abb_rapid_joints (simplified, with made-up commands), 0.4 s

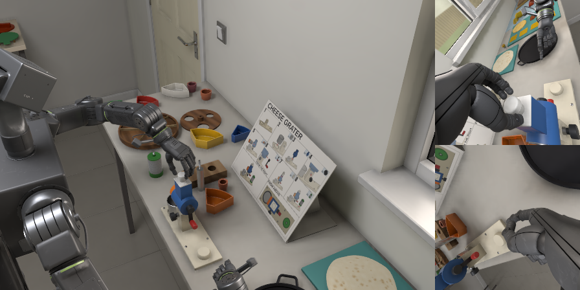R joints 11 50 -19 94 102 -65 82, 469 -209 120, -1 100 -1, 34 -1 -94, 0, tips 27 66 80, 24 92 102, 5 33 54, -8 32 49, -18 32 46. L joints 60 46 -59 122 68 -62 12, 465 52 243, 7 -13 -99, -53 83 -15, 34, tips 13 -15 105, 18 -62 106, 4 -63 106, -11 -56 103, -24 -59 92. Torso joints 830. Base. Camera 103 -1000 1151, 34 73 -59, 90 -43 -2
T_ROB_R: MoveAbsJ [11.1,50.1,-19.2,94.2,102.3,-65.3,82.4], v10, fine, tool0;
T_ROB_R: g_MoveTo 0.0;
T_ROB_R: Set_thumb [27.1,65.6,79.5];
T_ROB_R: Set_index [24.1,92.5,101.8];
T_ROB_R: Set_middle [4.7,33.3,54.2];
T_ROB_R: Set_ring [-8.0,31.8,49.4];
T_ROB_R: Set_little [-18.3,31.5,45.7];
T_ROB_L: MoveAbsJ [59.6,45.7,-59.3,121.6,67.9,-62.2,11.6], v10, fine, tool0;
T_ROB_L: g_MoveTo 34.1;
T_ROB_L: Set_thumb [12.8,-15.4,104.6];
T_ROB_L: Set_index [17.6,-61.6,105.8];
T_ROB_L: Set_middle [3.5,-62.6,105.7];
T_ROB_L: Set_ring [-10.7,-55.8,102.5];
T_ROB_L: Set_little [-23.9,-58.8,92.1];
Set_torso [829.9];
Set_base [0.0,0.0,0.0];

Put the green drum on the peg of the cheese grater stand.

T_ROB_R: MoveAbsJ [11.0,50.1,-19.1,94.3,102.3,-65.2,82.4], v10, fine, tool0;
T_ROB_R: Set_thumb [27.8,65.9,80.0];
T_ROB_R: Set_index [23.8,92.6,101.5];
T_ROB_R: Set_middle [4.7,33.5,54.8];
T_ROB_R: Set_ring [-8.0,31.4,49.9];
T_ROB_R: Set_little [-18.3,31.4,45.4];
T_ROB_L: MoveAbsJ [60.6,58.4,-53.0,122.1,82.6,-62.9,-2.1], v200, fine, tool0;
T_ROB_L: g_MoveTo 47.8;
T_ROB_L: Set_thumb [12.8,-6.4,104.5];
T_ROB_L: Set_index [17.7,-71.9,105.7];
T_ROB_L: Set_middle [3.5,-71.9,105.7];
T_ROB_L: Set_ring [-10.7,-72.9,102.6];
T_ROB_L: Set_little [-23.0,-73.2,91.5];
